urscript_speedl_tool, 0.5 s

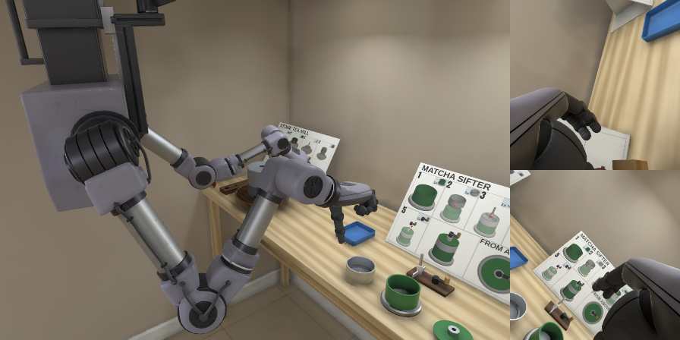R 220 400 683, 38 92 9, 70 -36 61, 96, tips 15 -11 123, 26 104 125, 5 104 125, -11 40 66, -27 38 60. L 161 543 1318, 1 93 38, -100 -1 4, 51, tips 15 -17 125, 24 -83 125, 5 -83 126, -11 -40 66, -27 -37 59. Base. Camera 688, -1 36 93, 100 3 0

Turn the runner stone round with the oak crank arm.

speedl(in_tool([0.000, 0.000, 0.000, 0.00, 0.00, 0.00]), a=5) # right
rq_move(0) # right
set_thumb([0.000, 0.000, 0.000]) # right
set_index([0.000, 0.000, 0.000]) # right
set_middle([0.000, 0.000, 0.000]) # right
set_ring([0.000, 0.000, 0.000]) # right
set_little([0.000, 0.000, 0.000]) # right
speedl(in_tool([0.054, 0.038, -0.021, 0.00, 0.00, 0.00]), a=5) # left
rq_move(97) # left
set_thumb([0.000, 0.013, -0.001]) # left
set_index([0.000, 0.000, 0.000]) # left
set_middle([0.000, 0.000, 0.000]) # left
set_ring([0.000, 0.000, 0.000]) # left
set_little([0.000, 0.000, 0.000]) # left
set_base([0.000, 0.000, 0.000])
